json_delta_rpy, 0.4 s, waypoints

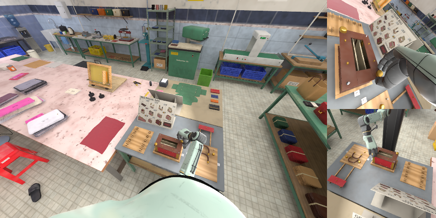R 585 64 157, 1 0 -100, 66 75 0, 30, tips 19 31 149, 31 81 150, 8 81 150, -13 48 79. Base. Head 23 46. Camera 104 32 1011, 64 27 -72, 39 -92 0

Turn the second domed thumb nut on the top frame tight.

{"arm": {"position": {"x": 0.7, "y": 0.3, "z": 0.2}, "rotation": {"roll": 0.6, "pitch": 0.6, "yaw": 37.8}, "grip": 0.27, "thumb": {"thumb_x": 0.0, "thumb_y": 0.1, "thumb_z": 0.0}, "index": {"index_x": 0.1, "index_y": -0.6, "index_z": -0.1}, "middle": {"middle_x": 0.0, "middle_y": 0.1, "middle_z": 0.0}, "ring": {"ring_x": 0.0, "ring_y": 0.0, "ring_z": -0.8}}, "base": {"forward": -0.9, "left": 0.0, "turn_left": 0.0}, "head": {"pan": -0.5, "tilt": 0.0}}
